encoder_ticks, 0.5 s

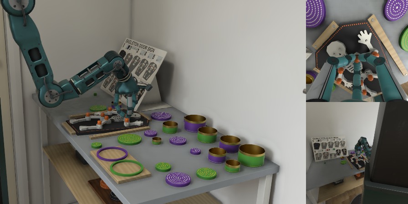R joints -29 10 112 16 -84 158, 414 219 42, 2 1 -100, -58 -82 -1, 9, tips 0 -13 152, 11 6 152, -12 7 152. Torso joints 641. Base. Camera 658 -1321 593, -9 95 -30, 99 10 4
1719,2157,3317,2233,1097,3842,9,0,-13,152,11,6,152,-12,7,152,641,0,0,2048

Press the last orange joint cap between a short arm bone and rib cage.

1720,2161,3330,2233,1076,3847,0,0,-12,151,9,5,151,-10,6,150,640,0,0,2048
